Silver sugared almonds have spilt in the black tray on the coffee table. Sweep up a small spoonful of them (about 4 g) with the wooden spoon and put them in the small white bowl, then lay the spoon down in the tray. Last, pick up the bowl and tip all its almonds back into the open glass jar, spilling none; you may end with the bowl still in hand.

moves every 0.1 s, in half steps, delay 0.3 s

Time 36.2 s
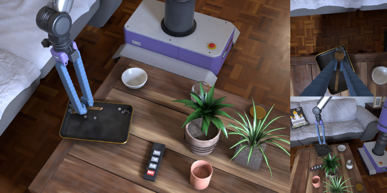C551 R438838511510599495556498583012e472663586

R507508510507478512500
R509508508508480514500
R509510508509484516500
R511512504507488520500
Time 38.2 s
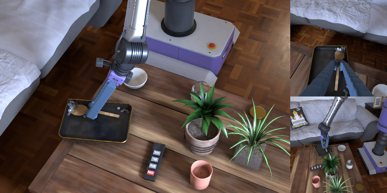C551 R446849515459591511525499597012e508670569

R500498500499500506500
R500500500502500509500
R500500500503500510500
R500500500503500510500
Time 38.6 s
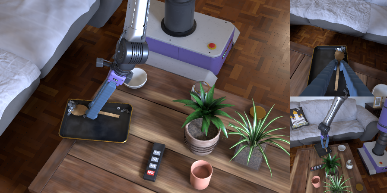C551 R446849515458590511525500597012e509670569

R500498500501500512500
R502496499502500513500
R502494499504500512500
R503492498503500510500
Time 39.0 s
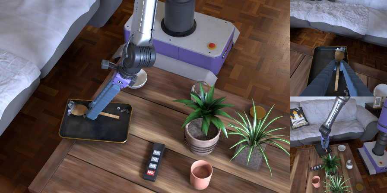C551 R446849515453587512525500597012e512674568

R503492498502500509500
R505488496500498507500
R503486498502500506500
R503486500501500504500
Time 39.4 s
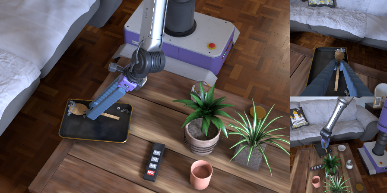C551 R446849514446583514525500597012e518679567

R504490499501500504500
hold
hold
hold
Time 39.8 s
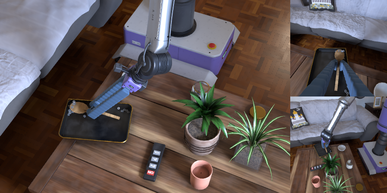C551 R447847514442580514525500597012e521679566

hold
hold
hold
R502498496
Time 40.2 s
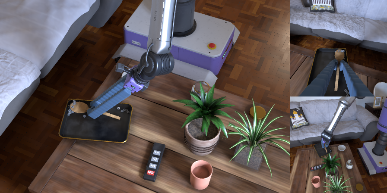C551 R447846514442580515525500597012e522679566

R505500494497500500500
R507500490493500500500
R509500488490498503500
R507498490488498504500
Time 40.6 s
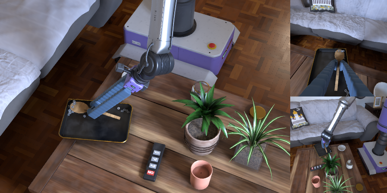C551 R448846513442580515525500597012e522679566

R507500492485498504500
R506502495484498502500
R505500496482498503500
R503500498482500503500
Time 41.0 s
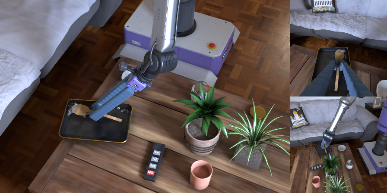C551 R449847511440579508524509597012e524675565

R503502498482500503500
R503500498487500502500
R504498499490500503500
hold
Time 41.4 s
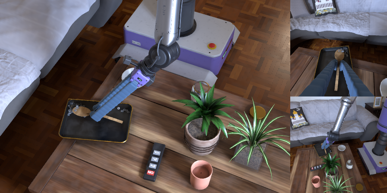C551 R450848510438578496522523595012e524670565

R500500500
hold
hold
R500496500
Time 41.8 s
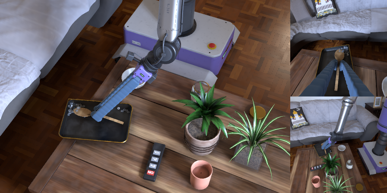C551 R451848510436577491522529593012e525670565

hold
hold
R498498501492498503500
R500498503490498503500
